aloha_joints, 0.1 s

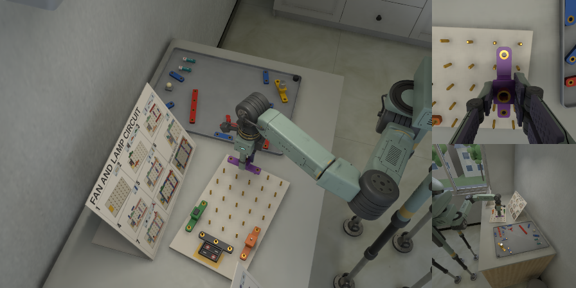R joints -82 104 80 108 74 95 -18, 642 200 104, 0 0 -100, -17 -99 0, 26. Torso joints 577. Base. Camera 554 939 1227, 14 -56 -82, -96 -28 3
[-1.428, 1.814, 1.395, 1.884, 1.284, 1.655, -0.320, 0.22, 0.577, 0.000, 0.000, 0.000]

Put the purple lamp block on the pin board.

[-1.508, 1.793, 1.397, 1.848, 1.308, 1.670, -0.177, 0.14, 0.577, 0.000, 0.000, 0.000]
